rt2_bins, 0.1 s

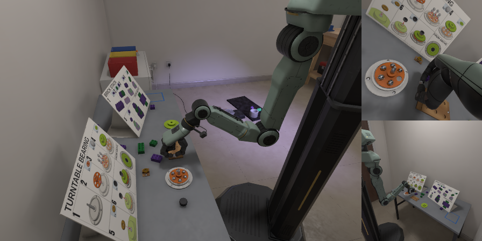R 495 191 45, 0 0 -100, 90 44 0, 3, tips 22 38 128, 25 68 131, 8 53 78, -13 50 71. Base. Camera 268 847 716, 23 -79 -56, -96 -28 0

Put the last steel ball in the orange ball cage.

0 120 140 127 128 128 128 254 128 128 128 128 128 128 128 128 128 127 129 128 128 128 128
